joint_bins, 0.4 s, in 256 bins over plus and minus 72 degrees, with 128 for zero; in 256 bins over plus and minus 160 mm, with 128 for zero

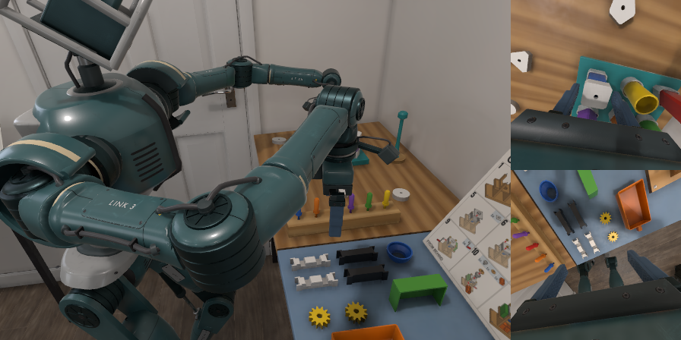R joints 96 23 -85 87 -85 98 -115, 483 -68 251, 0 0 -100, 0 -100 0, 110. L joints 81 61 -88 61 -91 83 13, 511 515 111, 0 0 -100, -23 97 0, 59. Torso joints 409. Base. Camera 430 -574 660, -15 83 -53, 99 13 -7

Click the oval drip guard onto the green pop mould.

128 128 128 128 128 128 128 255 133 137 130 135 128 134 123 137 128 128 128 128
